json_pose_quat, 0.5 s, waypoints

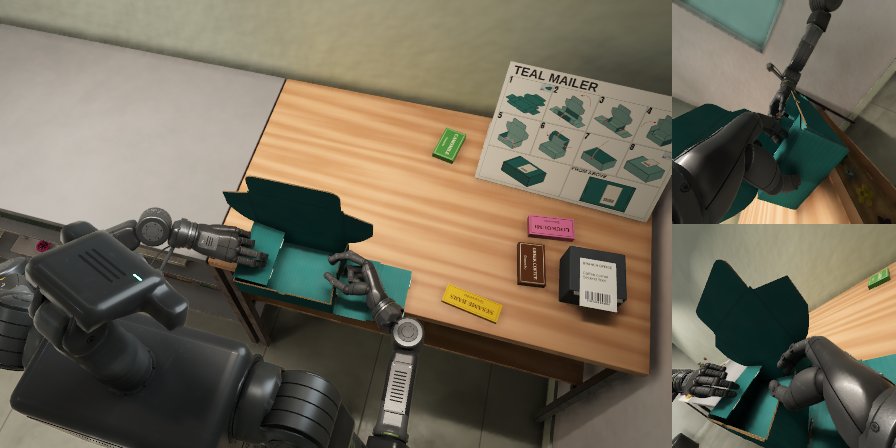R 372 -150 853, 2 98 -17, 99 1 14, 22, tips 23 33 123, 23 70 125, 8 69 125, -10 41 61, -22 40 55. L 359 40 848, 35 -45 -82, 17 89 -41, 58, tips 14 -11 125, 23 -85 126, 6 -83 125, -10 -40 66, -21 -39 60. Base. Camera -88 -335 1969, 45 16 -88, 28 -96 -4
{"right": {"position": [0.372, -0.150, 0.853], "rotation": [0.417, -0.507, -0.574, -0.489], "gripper": 0.022, "thumb": [0.023, 0.033, 0.123], "index": [0.023, 0.070, 0.125], "middle": [0.008, 0.069, 0.125], "ring": [-0.010, 0.041, 0.061], "little": [-0.022, 0.040, 0.055]}, "left": {"position": [0.359, 0.040, 0.848], "rotation": [0.194, 0.045, 0.954, -0.225], "gripper": 0.058, "thumb": [0.014, -0.011, 0.125], "index": [0.023, -0.085, 0.126], "middle": [0.006, -0.083, 0.125], "ring": [-0.010, -0.040, 0.066], "little": [-0.021, -0.039, 0.060]}, "base": [0.000, 0.000, 0.000]}

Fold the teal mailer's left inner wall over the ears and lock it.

{"right": {"position": [0.371, -0.150, 0.844], "rotation": [0.421, -0.510, -0.571, -0.486], "gripper": 0.034, "thumb": [0.015, 0.023, 0.124], "middle": [0.006, 0.071, 0.125], "ring": [-0.010, 0.041, 0.065], "little": [-0.021, 0.039, 0.058]}, "left": {"position": [0.361, 0.040, 0.843], "rotation": [0.213, 0.046, 0.955, -0.202], "gripper": 0.055, "thumb": [0.015, -0.012, 0.125], "index": [0.023, -0.083, 0.126], "middle": [0.006, -0.081, 0.125], "little": [-0.021, -0.040, 0.059]}}
